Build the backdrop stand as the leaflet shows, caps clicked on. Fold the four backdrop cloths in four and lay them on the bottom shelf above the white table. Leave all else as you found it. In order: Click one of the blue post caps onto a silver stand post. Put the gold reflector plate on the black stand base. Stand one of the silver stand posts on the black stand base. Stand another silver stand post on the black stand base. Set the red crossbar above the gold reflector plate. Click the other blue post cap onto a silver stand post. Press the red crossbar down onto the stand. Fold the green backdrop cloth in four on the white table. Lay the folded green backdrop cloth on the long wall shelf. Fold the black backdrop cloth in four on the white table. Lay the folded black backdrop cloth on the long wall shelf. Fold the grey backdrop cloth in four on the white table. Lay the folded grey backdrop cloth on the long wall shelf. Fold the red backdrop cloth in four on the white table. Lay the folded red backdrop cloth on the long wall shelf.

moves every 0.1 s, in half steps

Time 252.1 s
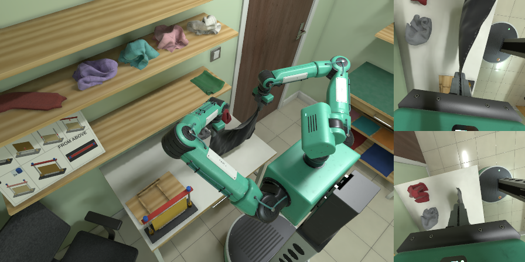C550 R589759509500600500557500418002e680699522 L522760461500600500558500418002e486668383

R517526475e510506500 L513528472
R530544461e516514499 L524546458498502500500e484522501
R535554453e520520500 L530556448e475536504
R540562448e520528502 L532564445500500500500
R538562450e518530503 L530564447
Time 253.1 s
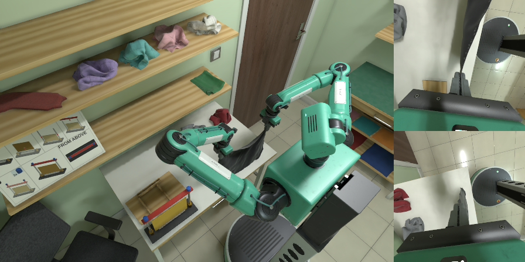C550 R601787493500600500557500418002e686710523 L532788444500600500558500418002e478683387

R492540511e484518507 L490540512500502500500e483550517
R479532527e480514509 L481532527
R473526538e476510508 L473526536
R470524541e472508509 L470522541
R470526539 L470524541
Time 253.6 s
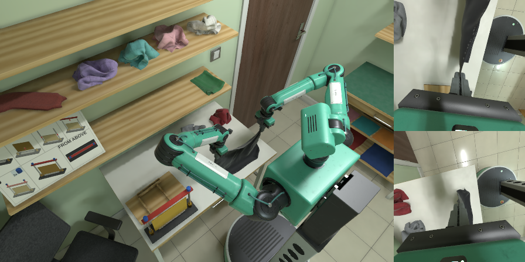C550 R597795500501600500557499418002e681713524 L528796450500600500557500418002e475692392

R470530539 L470530541
R472534540 L472536540e492548519
R472536540 L473536538e489562516
R473538538 L473538538
R471538535500500502500 L471538537
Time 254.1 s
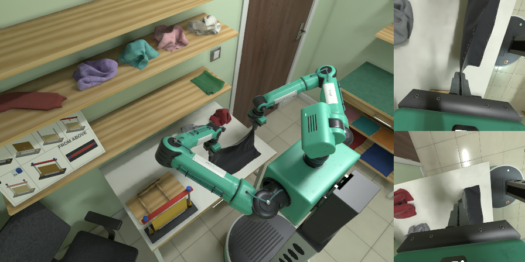C550 R589805511501600500557499418002e673718527 L520805461500600500558500418002e473704396

R473538536 L473536538
R473538538 L473536538
R473538538e462516505 L473538538
R473540538 L473538538
R473536536 L473536538e513530529
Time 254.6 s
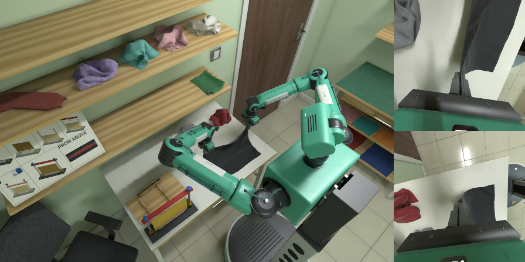C550 R581816522500600499557499418002e665723528 L512817473500600500558499418002e475713402

R479530529 L478530531e512524525
R484520521 L486520522502502502500
R492510511 L492510509
hold
hold
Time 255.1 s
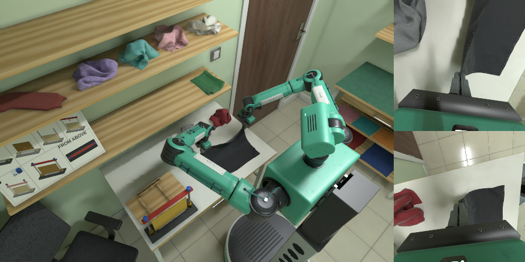C550 R577822527500600499557499418002e661726528 L508822478500600500557500418002e477717406

hold
hold
hold
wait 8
R506500489504500501500 L504502487502500500500e495512495
R514502476506500503500 L511504475504500503500e488516486
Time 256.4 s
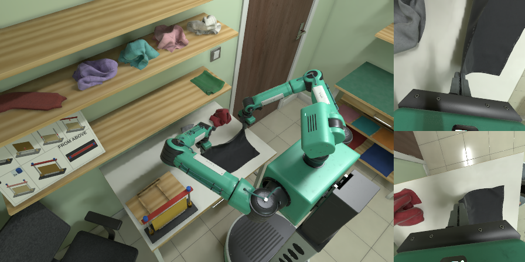C550 R578822526500600501557501418002e661725528 L509823477499600501557501418002e476717405

R521504463509500506500 L517508460507500505500e482514474
R524506456511500508500 L523508453511500508500e484506475
R527510452511500508500 L525512450511500508500e486502477
R527512454511500508500 L525514452511502508500e482516474
R524518458511498506500 L523520453511502506500e481532472
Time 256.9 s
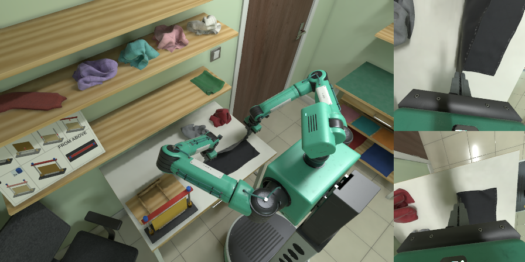C550 R585825515493599510556512418002e667726528 L515825465492599510557513419002e472719399

R522522459511498508500 L520524455511500506500e486534477
R520524459511500508500 L520526457511498508500
R521526461513500508500 L522526459511500508500
R521524465513498508500 L521526461511500508500
R518526469511498508500e504518501 L519530463511500508500e493546484
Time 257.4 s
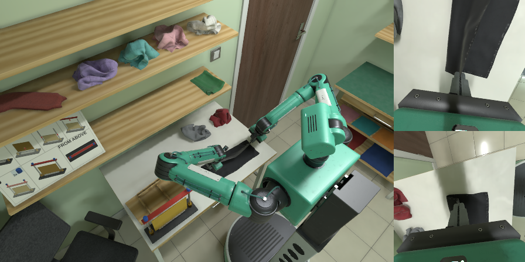C550 R589831507486597519556524421002e671732527 L520832456486597519556524421002e469727394

R516526470509500506500e500524498 L518528469511500506500e491560480
R513526472509500506500e500530498 L515526472509500506500e495554483
R513524476509500506500 L514526476507500505500e499536494
R514524478507500505500 L514526478507500505500e502532498
R514526480507500505500 L514526480507502505500
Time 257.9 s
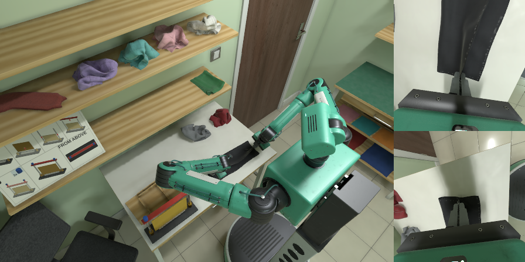C550 R593838500481595526555532423002e671739527 L524839450481594527555533423002e468738391

R513524482507500505500e509536494 L512526478505502505500
R511520484506500503500e516542491 L509520483506500503500
R508514487504500503500e514532492 L508514487506500503500
Re507516495
R501500496
